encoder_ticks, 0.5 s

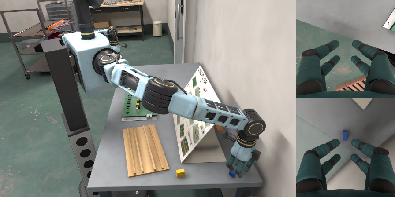R joints 99 85 -124 61 -77 69 145, 366 -660 59, 0 0 -100, 99 14 0, 22, tips 18 -19 131, 19 19 131, -19 19 131, -19 -19 131. L joints 118 111 -118 133 -98 96 -75, 299 401 149, 0 0 -100, -16 -99 0, 25, tips 19 20 131, 19 -20 131, -19 -20 131, -19 20 131. Torso joints 752. Base. Camera -151 -980 713, 38 76 -53, 88 -47 -6
3180,3012,636,2741,1176,2832,3699,22,18,-19,131,19,19,131,-19,19,131,-19,-19,131,3389,3308,710,3565,934,3138,1199,25,19,20,131,19,-20,131,-19,-20,131,-19,20,131,752,0,0,2048

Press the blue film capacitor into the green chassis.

3099,2970,615,2701,1252,2757,3679,21,18,-18,131,19,18,131,-19,19,131,-19,-19,131,3389,3309,710,3565,934,3138,1199,25,19,20,131,19,-20,131,-19,-20,130,-19,20,131,752,0,0,2048
